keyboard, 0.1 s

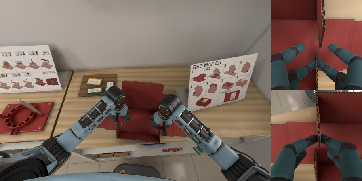R 130 629 230, 0 100 0, -99 0 10, 0, tips 19 -4 129, 19 10 130, -19 30 131, -19 -30 131. L -84 646 283, 0 100 0, -99 0 11, 45, tips 18 30 131, 19 -31 131, -19 -6 129, -19 7 129. Base. Head 6 54. Camera 689, 0 81 59, 100 0 0

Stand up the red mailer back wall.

L> x1
